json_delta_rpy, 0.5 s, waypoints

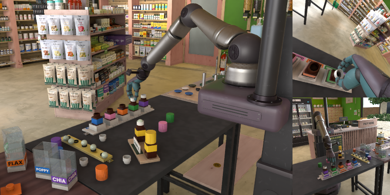R 734 -177 107, 0 0 -100, 98 -21 0, 24, tips 15 27 124, 24 66 125, 6 66 125, -10 42 59, -21 41 53. Base. Camera -285 916 582, 62 -73 -30, -76 -65 0

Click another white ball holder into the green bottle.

{"arm": {"position": {"x": -1.5, "y": 0.6, "z": -30.5}, "grip": 0.08, "thumb": {"thumb_x": 4.0, "thumb_y": 35.0, "thumb_z": -14.2}, "index": {"index_x": -2.5, "index_y": -17.5, "index_z": -6.0}, "middle": {"middle_x": -0.7, "middle_y": -18.5, "middle_z": -8.2}, "ring": {"ring_x": -1.0, "ring_y": 0.9, "ring_z": -2.3}, "little": {"little_x": -0.2, "little_y": 0.9, "little_z": -2.2}}, "base": {"forward": 0.0, "left": 0.1, "turn_left": 0.0}}
